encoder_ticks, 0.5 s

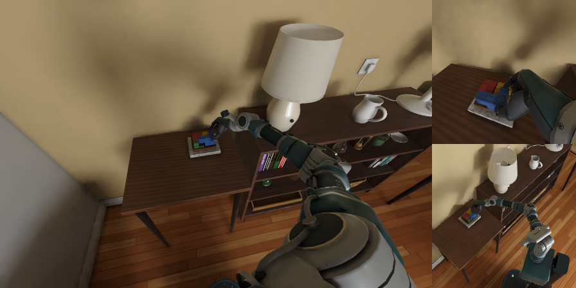R joints 29 55 -32 69 86 -34 19, 639 -380 109, 24 57 -78, 93 -38 1, 30, tips 15 16 124, 15 77 125, 6 45 63, -10 42 56, -22 42 51. Torso joints 720. Base. Head -34 47. Camera 119 -51 701, 56 -38 -73, -56 -83 0
2379,2673,1688,2832,3029,1663,2267,30,15,16,124,15,77,125,6,45,63,-10,42,56,-22,42,51,720,0,0,2048,1657,2582

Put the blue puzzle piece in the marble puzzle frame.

2383,2640,1719,2771,3095,1653,2172,14,16,29,122,16,63,124,6,45,63,-10,41,57,-21,42,51,720,0,0,2048,1657,2582
